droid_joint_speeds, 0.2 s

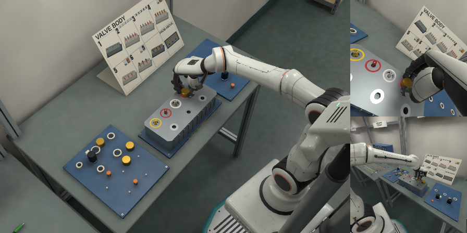R joints 1 -6 118 7 36 -33, 590 42 96, 3 2 -100, 98 19 3, 24, tips 22 42 176, 34 87 178, 9 88 178, -14 61 80, -31 59 72. Torso joints 387. Base. Camera -111 679 1224, 45 -38 -81, -64 -77 0

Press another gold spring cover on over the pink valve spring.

[0.00, -0.02, -0.04, -0.04, 0.06, 0.02, 0.93, -0.009, -0.073, 0.028, 0.008, 0.043, 0.018, 0.002, 0.033, 0.015, 0.000, 0.000, 0.000, 0.000, 0.000, 0.000, 0.001, 0.000, 0.000, 0.00]
